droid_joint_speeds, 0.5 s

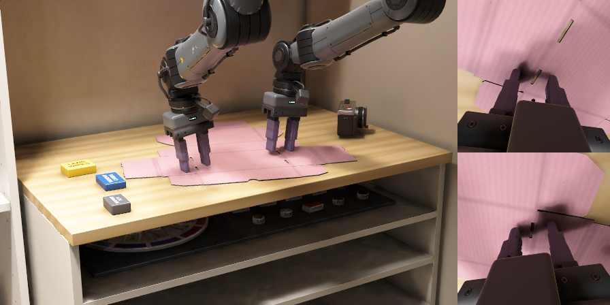R joints 19 -9 -3 50 0 -69 6, 499 -106 19, 0 14 -99, 0 -99 -14, 40. L joints 16 -7 -3 54 -7 -70 12, 491 122 19, 0 -14 -99, 0 -99 14, 40. Torso joints 644. Base. Camera -918 840 527, 83 -47 -29, -50 -87 -1

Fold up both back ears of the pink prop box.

[-0.02, 0.01, 0.00, 0.01, -0.01, 0.01, 0.00, 0.57, -0.05, 0.00, -0.01, 0.05, 0.00, 0.00, 0.00, 0.57, -0.001, 0.000, 0.000, 0.000]
